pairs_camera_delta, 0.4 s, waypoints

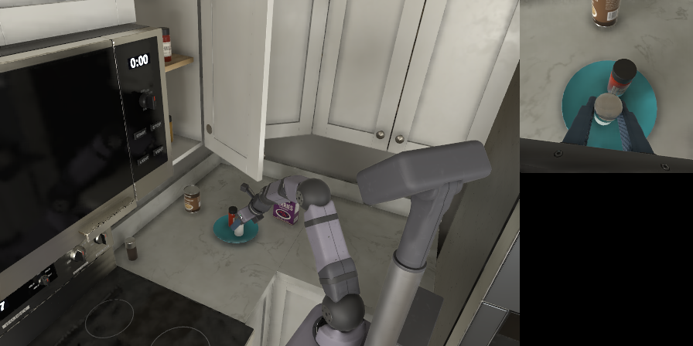R -88 207 1479, -44 47 76, 71 -34 62, 36. Camera 996, 5 -86 -51

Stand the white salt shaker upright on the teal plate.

position x=+0 y=+4 z=+3 grip=-9
